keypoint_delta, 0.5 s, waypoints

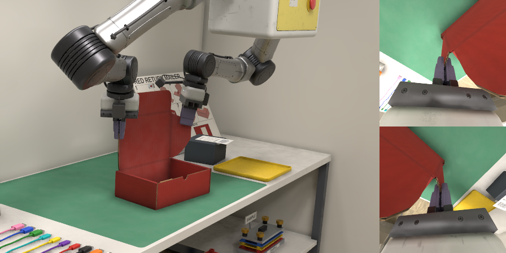R 13 357 1842, -16 99 -4, -18 1 98, 2. L -162 358 1626, 1 99 17, 100 -1 3, 2. Camera 546, 1 20 98, 100 -7 0

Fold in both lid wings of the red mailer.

R498501455488500535512499524 L544501513462500502479499482
